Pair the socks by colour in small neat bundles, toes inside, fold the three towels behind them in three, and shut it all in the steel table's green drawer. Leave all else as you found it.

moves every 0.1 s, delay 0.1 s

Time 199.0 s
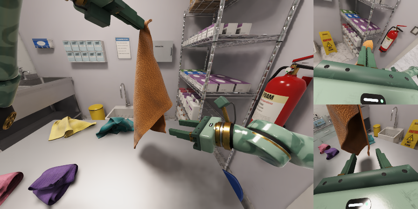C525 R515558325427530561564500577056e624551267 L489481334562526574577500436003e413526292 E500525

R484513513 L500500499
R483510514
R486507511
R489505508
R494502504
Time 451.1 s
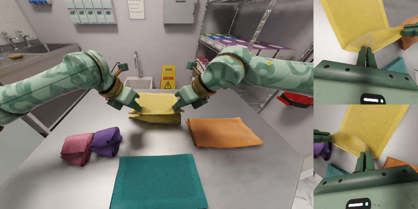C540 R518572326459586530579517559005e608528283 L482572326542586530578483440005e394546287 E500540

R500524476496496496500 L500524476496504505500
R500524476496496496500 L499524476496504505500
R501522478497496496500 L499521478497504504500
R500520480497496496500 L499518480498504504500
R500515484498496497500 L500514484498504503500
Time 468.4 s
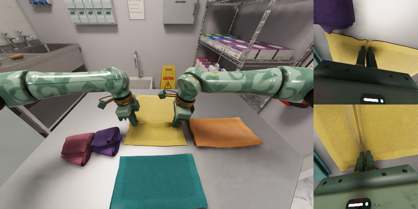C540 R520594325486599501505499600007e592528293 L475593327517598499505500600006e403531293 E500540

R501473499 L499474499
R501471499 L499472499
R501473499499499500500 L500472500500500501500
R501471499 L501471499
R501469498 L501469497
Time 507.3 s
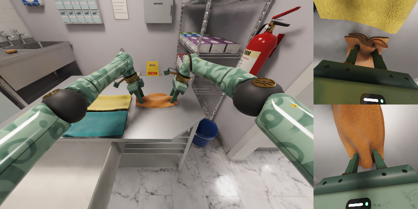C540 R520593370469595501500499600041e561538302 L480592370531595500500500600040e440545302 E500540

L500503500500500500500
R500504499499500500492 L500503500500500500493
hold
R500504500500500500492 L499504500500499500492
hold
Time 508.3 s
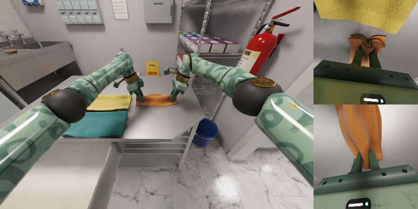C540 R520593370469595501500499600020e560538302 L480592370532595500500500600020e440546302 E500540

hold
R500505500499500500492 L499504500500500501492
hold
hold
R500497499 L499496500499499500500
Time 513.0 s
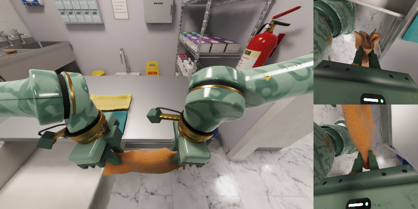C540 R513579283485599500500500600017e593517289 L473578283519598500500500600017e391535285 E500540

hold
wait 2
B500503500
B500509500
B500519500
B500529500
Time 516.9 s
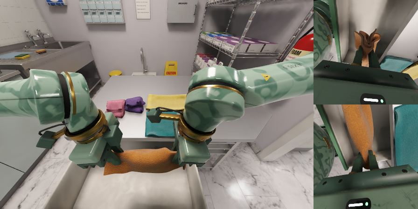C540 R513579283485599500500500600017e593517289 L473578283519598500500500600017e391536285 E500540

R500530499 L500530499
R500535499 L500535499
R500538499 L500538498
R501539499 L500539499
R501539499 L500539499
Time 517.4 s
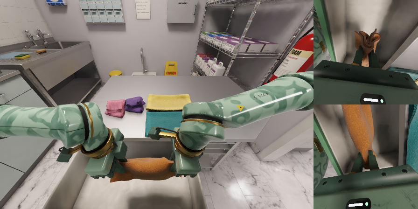C540 R513596283485599500500500600017e592526293 L473595283519598500500500600017e391547285 E500540

R500538499 L500538499
R500538499 L500538498
R500538499 L500538498e499532489
R501535499 L500536499
R501531499 L499532499
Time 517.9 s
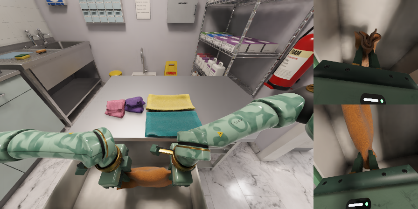C540 R513617282485599500500500600017e590539295 L473616282519598500500500600017e390563281 E500540

R501525499 L499525499501501500500
R500519499 L500518499
R500510500 L500510500500500500500
hold
hold
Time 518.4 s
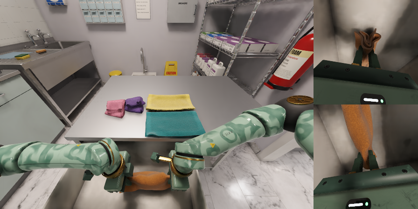C540 R513627282485599500500500600017e588547295 L473626282519598500501500600017e390572277 E500540

hold
R500502499 L500501499
R500505498 L500504498
R500508498 L500508497
R500509498 L500510497
R500510498 L500510498
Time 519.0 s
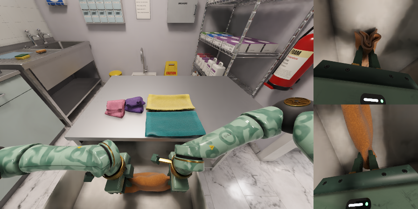C540 R513630282485599500500500600017e588549296 L473629282519598500500500600017e390573276 E500540

R500510498 L500509498
R500509498 L500509498
R500508497 L500508498
R500506498 L500506498
R500505499 L500504499
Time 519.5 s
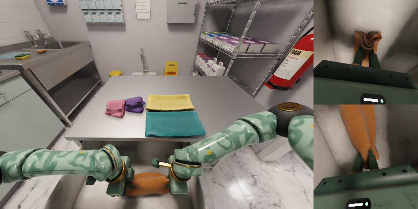C540 R513635281485599500500500600017e587552295 L473634281519598500500500600017e390576274 E500540

L500502499
hold
hold
L499500500
hold
L500500500
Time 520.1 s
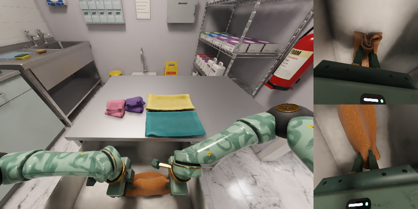C540 R513635281484599500500500600017e587553295 L472634281519598500501500600017e390576274 E500540

R500501500
hold
L500501500
hold
R500501499
hold
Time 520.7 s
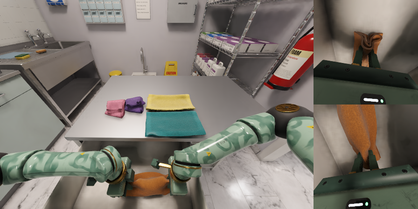C540 R513636281484599500500500600017e587554295 L473635281519598500500500600017e390577274 E500540

R500501500 L500500499
L500501499
R500501500
hold
hold
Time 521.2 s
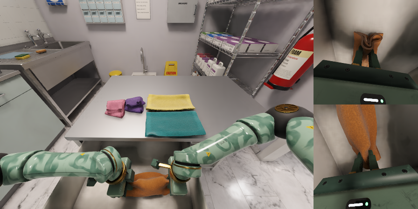C540 R513636281484599500500500600017e587554295 L473635281519598500500500600017e390577273 E500540

hold
L500500500
R500501500 L500501501
R500502501
L501501501
R500501501
R500501501500500500500 L500501501
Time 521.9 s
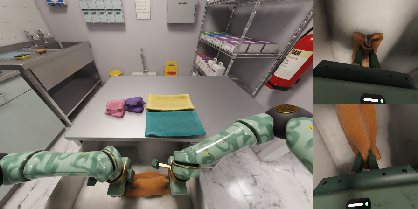C540 R513637281484599500500500600017e587554295 L473636281519598500500500600017e391577274 E500540

R500501501 L500501501
R500501502 L500501501
L500501501
R500501501 L500501501
R500502501
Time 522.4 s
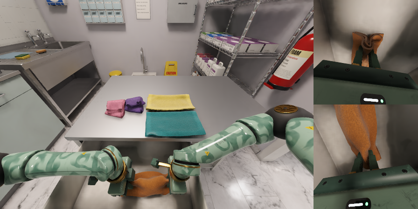C540 R513637282484599500500500600017e587554295 L473636282519598500500500600017e391577274 E500540

L500501500
hold
L500501500
hold
L501502500
R500502501
L500501500
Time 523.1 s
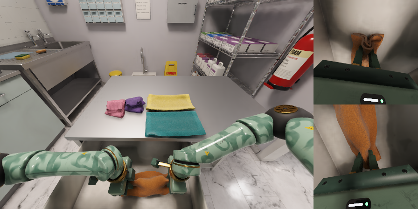C540 R513637282484599500500500600017e587554295 L473636282519598500500500600017e391577274 E500540

hold
hold
R500502500500500500510 L500501500500500500510
R500502500500500500507 L500501500500500500507
hold
R500500500
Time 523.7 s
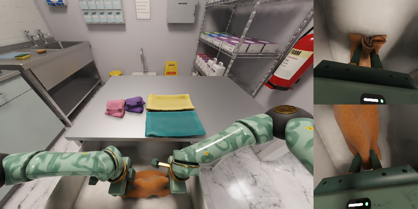C540 R513638282484599500500500600025e587555295 L473637282519598500500500600024e391578273 E500540

L500499500
hold
L500500500
hold
hold
hold
R500500500
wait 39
R500500500500500500507 L500500500500500500507
hold
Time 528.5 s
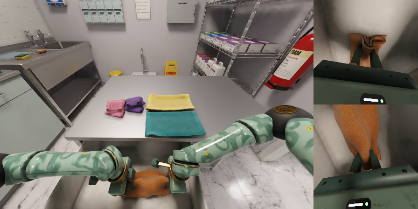C540 R513638282484599500500500600025e587555295 L473637282519598500500500600024e391577273 E500540

hold
hold
R500500500500500500508 L500500500500500500508
R500501500
R500501500500500500507 L500501500500500500508
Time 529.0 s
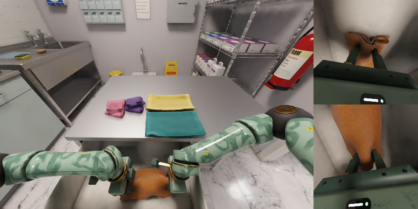C540 R513638282484599500500500600040e587555295 L473637282519598500501500600039e391577273 E500540

R500502499
R500502499500500500508 L500501499500500500508
hold
R500501500500500500508 L501501499500500500508
hold
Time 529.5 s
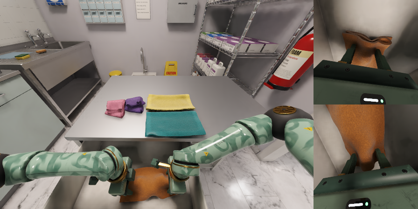C540 R513638282484599500500500600063e587555295 L473637282519598500500500600063e391578273 E500540

R500501500500500500508 L500501500500500500507
hold
R500502500500500500508 L500501500500500500508
hold
R500501500500500500508 L500501500500500500508
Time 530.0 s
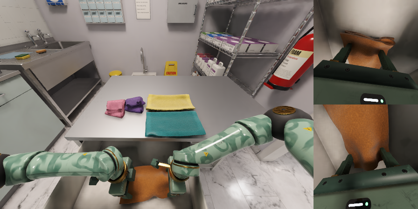C540 R513639282484599500500500600078e587555295 L473637282519598500500500600078e391578273 E500540

hold
hold
R500502499
L501501500
hold
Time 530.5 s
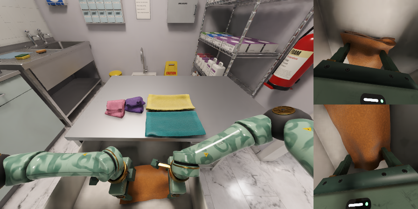C540 R513639282484599501500499600086e587556295 L473637282519598500500500600085e391578273 E500540

hold
hold
R500496500
R500491500499500500492
R500487501
R501486502501500500500
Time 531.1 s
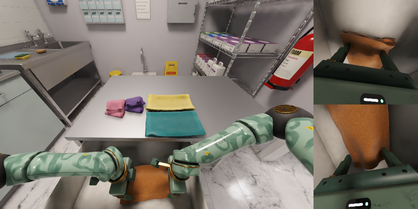C540 R513637282484599500500500600078e587554295 L473638282519598500500500600085e391578273 E500540

R502491503503500500492
R502499504504500500500
R501506502502500500492
R500510500
R500507500
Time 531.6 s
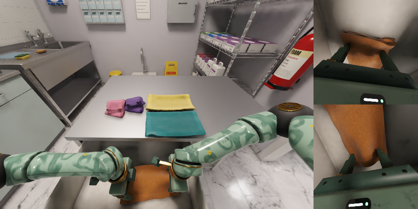C540 R514635283484599504500496600062e588552295 L473638282519598500500500600085e391578273 E500540

R500503500
hold
hold
R500500499500500500497
hold
R500501500
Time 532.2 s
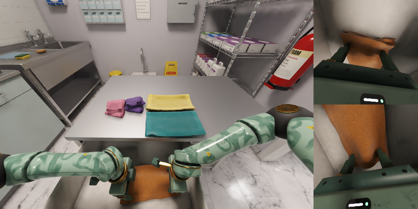C540 R514637283484599504500496600059e587554295 L473638282519598500500500600085e391578273 E500540

R500502500
R499502500
R499502500
R500502500
R500503500
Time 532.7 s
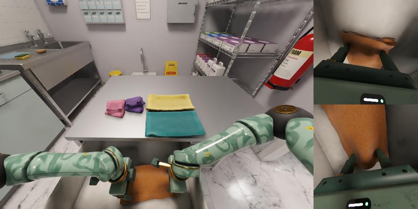C540 R513638284484599504500496600059e587555295 L473638282519598500500500600085e391578273 E500540

hold
R500502500
R500502500
hold
R500502500
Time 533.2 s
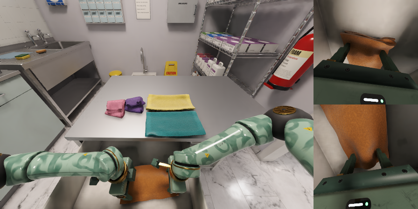C540 R513639284484599504500496600059e587555295 L473638282519598500500500600085e391578273 E500540

hold
hold
R500501500500500500506
R500502499
R500502497500500500506
R500502496
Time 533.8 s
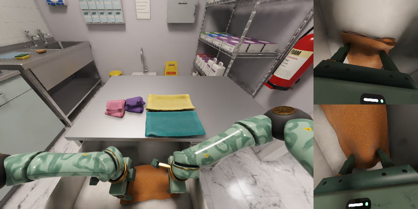C540 R513639283484599504500496600070e587556295 L473638282519598500500500600085e391578273 E500540

R500502496500500500505
R500502496
R500502496499500500506
R500502495
R500502495499500500505
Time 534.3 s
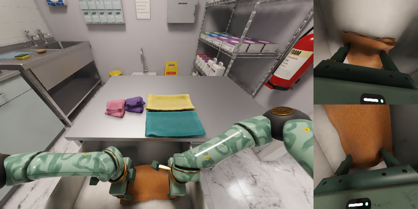C540 R513639282484599505500495600082e586556295 L473638282519598500500500600085e391578273 E500540

R500502495
R500502496
R500502496
hold
hold
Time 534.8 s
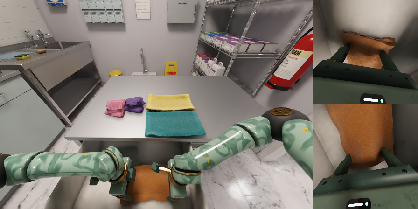C540 R513639281484599505500495600087e586556295 L473638282519598500500500600085e391578273 E500540

hold
R500492498 L500492500
R500481499 L500482500
R501469500499501500500 L500471500
R501462500498501500500 L500464500
R501459500498500500500 L501461500
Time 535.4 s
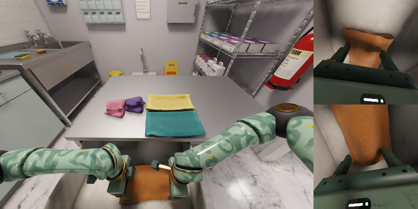C540 R513632280484599504501496600086e587552295 L473631282519598500500500600086e391574275 E500540

R501459502498500500497 L501461501
R502463503497500500497 L501463501
R502467503 L501466501
R502473503498500500500 L501472501
R502480502 L501479501
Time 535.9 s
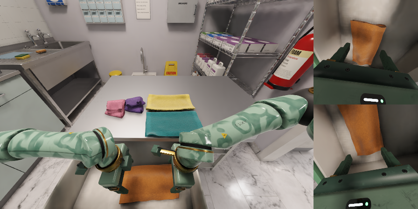C540 R514612282484599500501500600083e592539294 L473611282519598500500500600086e391562282 E500540

R501489501 L501488500
hold
hold
L500500500
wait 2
R500500500
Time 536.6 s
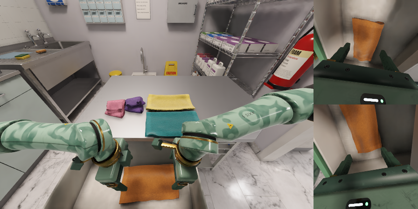C540 R515607282484599499501501600083e593536294 L474606283519598500501500600086e391557283 E500540

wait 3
R500507501500500499494
R500514502
R500521504501499499492
R500525504502499498492
R500527503502500498492
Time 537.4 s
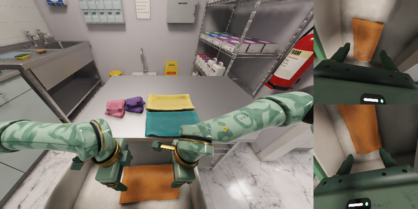C540 R515612284485599500501500600074e592539294 L474606283519598500501500600086e391557283 E500540

R500527503501500498492
R501527502501500499492e494513502
R501527502501500500492
R501525501500500500491
R500522500500500500495
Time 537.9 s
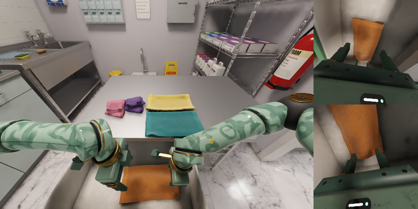C540 R515627285488599502500498600053e588546296 L474606283519598500501500600086e391557283 E500540

R500518500
R500513500
R501507500
hold
hold
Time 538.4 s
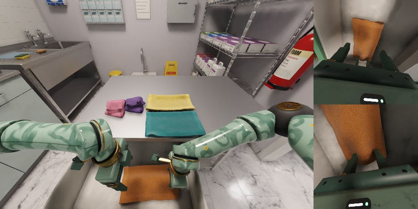C540 R515636285488599502500498600048e587552295 L474606283519598500501500600086e391557283 E500540

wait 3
R500501499
R500502499
R499503500
R499502500
R500502500
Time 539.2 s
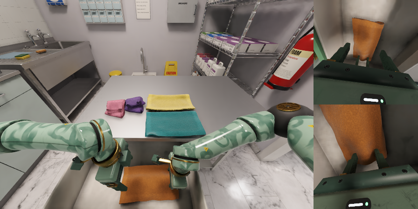C540 R515636285488599502500498600048e587553295 L474606283519598500501500600086e391557283 E500540

R500503500
R500503500
R499503499
hold
hold
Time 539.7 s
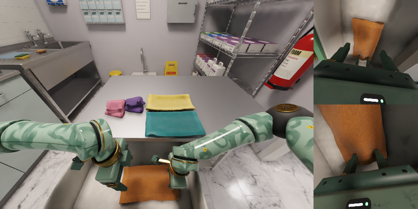C540 R515638285488599502500498600048e587554295 L474606283519598500501500600086e391557283 E500540

R500501500
R500502500
hold
hold
hold
R500502500
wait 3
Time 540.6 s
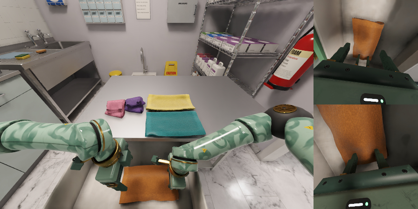C540 R515638285488599501500499600048e586554295 L474606283519598500501500600086e391557283 E500540

R500502499500500500505
hold
R500502498500500500505
hold
R501502498500500500506
R501502497
